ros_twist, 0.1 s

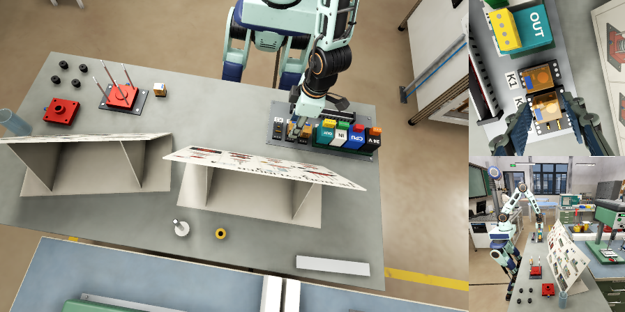R 407 117 61, 1 0 -100, 100 0 1, 46. Base. Camera 846 -40 778, -39 -1 -92, -16 99 5

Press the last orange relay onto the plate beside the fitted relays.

twist: {linear: {x: 0.003, y: 0.001, z: 0.099}, angular: {x: 0.00, y: 0.00, z: 0.00}}
gripper: {position: 0.046}
cmd_vel: {linear: {x: 0.000, y: 0.000}, angular: {z: 0.00}}
